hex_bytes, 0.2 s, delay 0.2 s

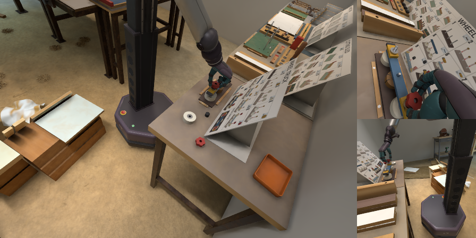R 256 489 607, 0 100 0, 99 0 13, 31, tips 15 22 125, 24 67 125, 6 68 125, -10 40 61, -21 40 56. Base. Camera 1412, 13 78 61, 99 -17 0

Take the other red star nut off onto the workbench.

7FA80D8007EF7FD27AD5E80080080080080080080080080080180B7EB7FA80D7F1800800800
